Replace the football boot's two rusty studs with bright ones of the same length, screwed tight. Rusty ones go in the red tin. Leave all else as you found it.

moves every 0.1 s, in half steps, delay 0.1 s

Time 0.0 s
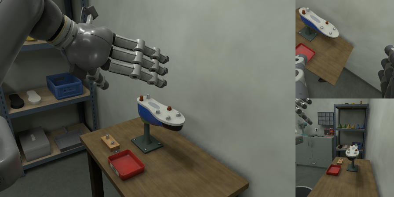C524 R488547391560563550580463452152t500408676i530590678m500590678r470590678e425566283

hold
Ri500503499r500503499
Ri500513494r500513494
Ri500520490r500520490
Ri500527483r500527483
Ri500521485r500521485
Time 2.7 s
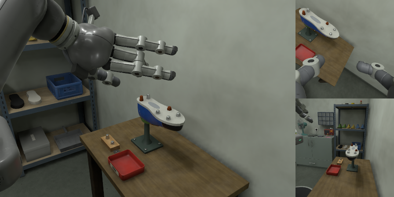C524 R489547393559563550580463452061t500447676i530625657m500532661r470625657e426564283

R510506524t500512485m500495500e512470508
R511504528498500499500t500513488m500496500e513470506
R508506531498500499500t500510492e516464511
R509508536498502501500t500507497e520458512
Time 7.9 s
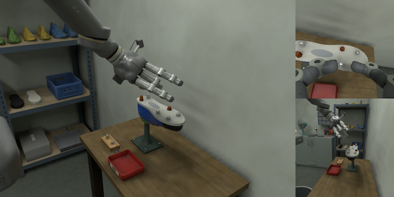C524 R505581454562574527555484418023t500475658i530625657m500522660r470625657e431474360

R522518510528560549500
R524518511522562548500e574548502
R523518513518564547500e571550514
R524518511514566546500e564548524
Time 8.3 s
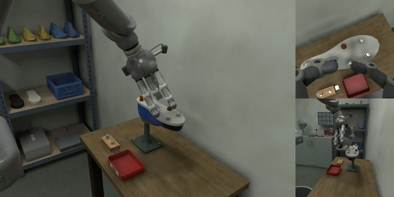C524 R511586456539590519503519402023t500475658i530625657m500522660r470625657e451486360

R524516511508568544500e557544535
R522516510505568541500e548540545
R518518509501558534500e520514562
R515514506497548526500e488486580
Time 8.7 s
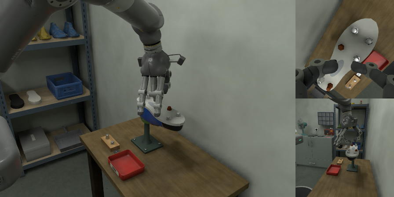C524 R515590458515598510447517417023t500475658i530625657m500522660r470625657e460493370

R512508508496542520500e475478587
R513508506497542518500e476484585
R515510504497542518500e480494584
R513510504495540517500e483502582
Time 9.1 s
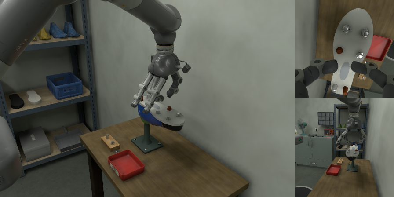C524 R517592460503600505424506436023t500475658i530625657m500522660r470625657e456490384

R510512503492536512500e481506580
R508512502493534510500e481508576
R508512500493536510500e481514576
R508512500493536510500e482520576
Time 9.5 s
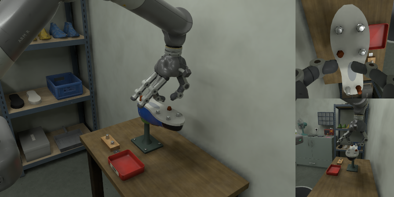C524 R519595461492600502408494460023t500475658i530625657m500522660r470625657e452492401

R508514500491534510500e483526574
R506518500491534508500e483532574
R504522499492530506500e483532568
R502526499495516503500e486526548
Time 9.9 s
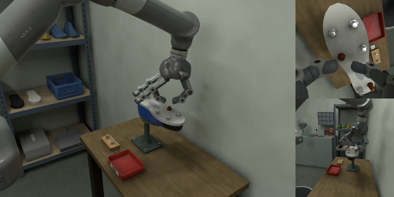C524 R520598462485599499402485487023t500475658i530625657m500522660r470625657e448497418

R503524497e492516529
R501516496e496508513
R501504498
hold
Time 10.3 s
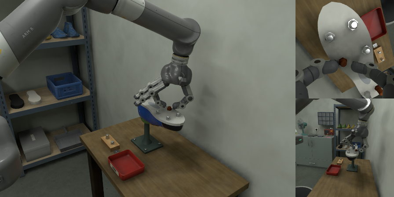C524 R521602462483599499402483494023t500475658i530625657m500522660r470625657e446501426

hold
hold
R501502498t500502500m500498500
R501504498500502500500t500506500m500495500e496504507
Rm500495500e495504509
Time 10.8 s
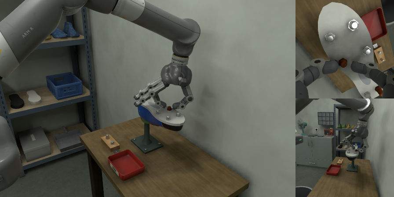C524 R521603461483599499402483494021t500476658i530625657m500521660r470625657e446501426

Rm500495500
R500500500t500503500m500495500
Rt500498500m500495500
Rm500495500
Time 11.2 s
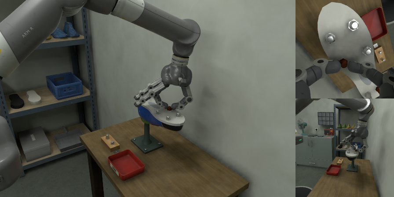C524 R521603461483599499402483495010t500481658i530625657m500514660r470625657e446502427

Rm500495500
Rt500504498i500499501m500495497r500499501
R502500501500496500500t500512494i500494505m500485490r500494505
R502502501500480500500t500509496i500493506m500489493r500493506e498506506
R500502500500458500500t500510496i500492506m500487493r500492506
